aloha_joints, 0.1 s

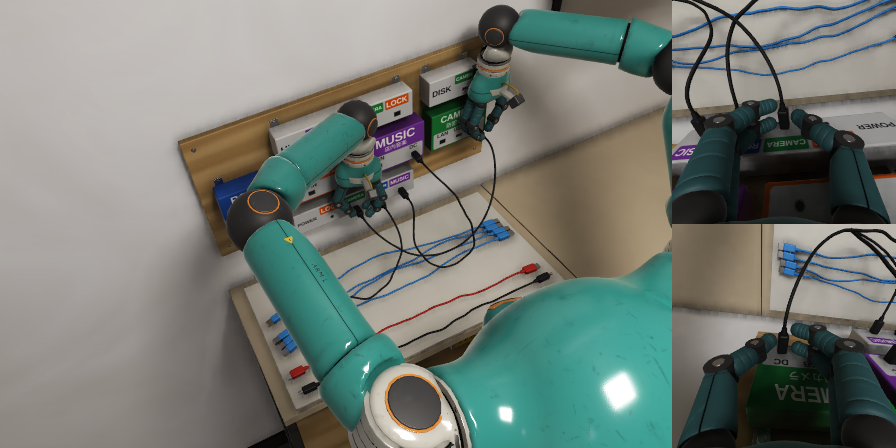R joints 120 67 -90 81 106 -87 -60, 576 -250 247, 9 -1 -100, -16 99 -2, 15, tips 0 -17 145, 12 15 146, -12 15 146. L joints 117 39 -90 74 102 -80 -40, 577 42 164, 10 1 -100, 16 99 2, 15, tips 0 16 145, 12 -15 146, -12 -16 146. Torso joints 442. Base. Camera -198 363 980, 66 -23 -71, -42 -90 -11
[2.048, 0.674, -1.569, 1.297, 1.776, -1.391, -0.701, 0.12, 0.000, 0.016, 0.145, 0.012, -0.015, 0.146, -0.012, -0.016, 0.146, 2.091, 1.163, -1.563, 1.420, 1.855, -1.524, -1.046, 0.12, 0.000, -0.017, 0.145, 0.012, 0.015, 0.146, -0.012, 0.015, 0.146, 0.442, 0.000, 0.000, 0.000]

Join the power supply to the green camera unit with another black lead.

[2.084, 0.743, -1.569, 1.450, 1.788, -1.395, -0.591, 0.16, 0.000, 0.019, 0.146, 0.012, -0.018, 0.147, -0.012, -0.018, 0.146, 2.130, 1.233, -1.564, 1.551, 1.872, -1.538, -0.951, 0.16, 0.000, -0.019, 0.145, 0.012, 0.018, 0.146, -0.012, 0.018, 0.146, 0.442, 0.000, 0.000, 0.000]
